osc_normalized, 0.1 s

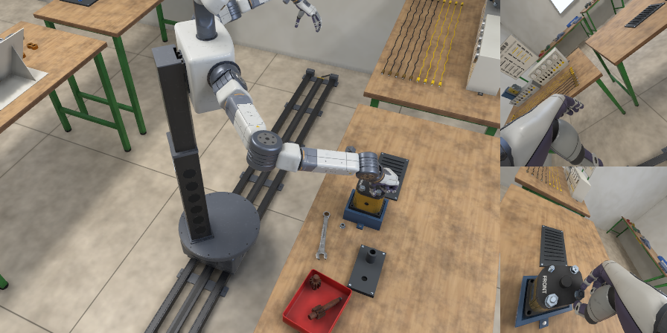R 475 -636 182, 0 -1 -100, 98 19 -1, 12, tips 15 28 124, 15 66 125, 6 43 73, -10 40 65, -21 39 59. L 645 425 217, 0 0 -100, -76 65 0, 96, tips 15 10 123, 21 -103 125, 4 -104 126, -13 -104 122, -29 -103 103. Base. Camera -216 -1457 1372, 19 66 -73, 95 -30 -3

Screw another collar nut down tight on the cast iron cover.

[0.004, -0.005, -0.001, -0.005, 0.008, 0.318, 0.76, 0.000, 0.000, 0.000, 0.000, 0.000, 0.000, 0.000, 0.000, 0.000, 0.000, 0.000, 0.000, 0.000, 0.000, 0.000, 0.000, 0.000, 0.000, 0.000, 0.000, 0.000, -1.00, 0.000, 0.000, 0.000, 0.000, 0.000, 0.000, 0.000, 0.000, 0.000, 0.000, 0.000, 0.000, 0.000, 0.000, 0.000, 0.000, 0.000, 0.000]
